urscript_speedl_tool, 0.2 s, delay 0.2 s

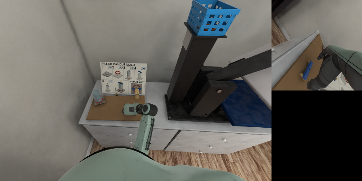R -41 739 440, 0 83 56, -100 0 1, 63, tips 20 0 149, 19 112 150, 8 53 89, -14 48 80. Base. Camera 814, 0 75 66, 100 0 0

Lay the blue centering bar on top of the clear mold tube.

speedl(in_tool([0.026, 0.005, 0.074, 0.00, 0.00, 0.00]), a=5)
rq_move(116)
set_thumb([0.000, 0.000, 0.000])
set_index([0.000, 0.000, 0.000])
set_middle([0.000, 0.000, 0.000])
set_ring([0.000, 0.000, 0.000])
set_base([0.000, 0.000, 0.00])
